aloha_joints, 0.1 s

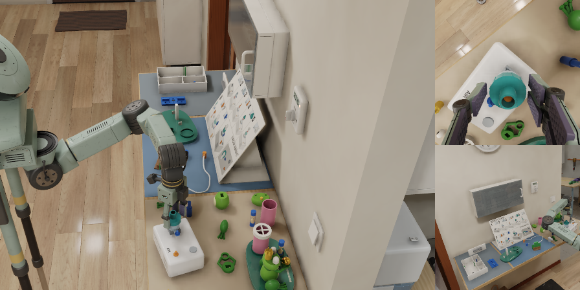R joints -16 108 73 97 69 104 136, 613 -283 129, 0 1 -100, 68 74 1, 58. Torso joints 587. Base. Camera 423 -1437 1333, 21 76 -62, 97 -24 4
[-0.273, 1.884, 1.271, 1.698, 1.211, 1.822, 2.369, 0.48, 0.587, 0.000, 0.000, 0.000]

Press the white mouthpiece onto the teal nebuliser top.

[-0.264, 1.911, 1.247, 1.662, 1.187, 1.851, 2.379, 0.48, 0.587, 0.000, 0.000, 0.000]
